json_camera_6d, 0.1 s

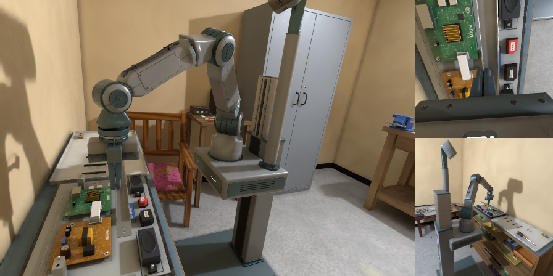R -235 118 580, -8 95 30, 93 -3 37, 1. Base. Camera 417, 9 -95 -30
{"arm": {"position": [-0.235, 0.118, 0.580], "rotation": [-0.367, -0.307, 0.878, 0.926, -0.034, 0.375], "gripper": 0.001}, "base": [0.000, 0.000, 0.000]}

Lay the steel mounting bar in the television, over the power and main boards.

{"arm": {"position": [-0.235, 0.118, 0.580], "rotation": [-0.367, -0.307, 0.878, 0.927, -0.037, 0.374], "gripper": 0.000}, "base": [0.049, 0.000, 0.004]}
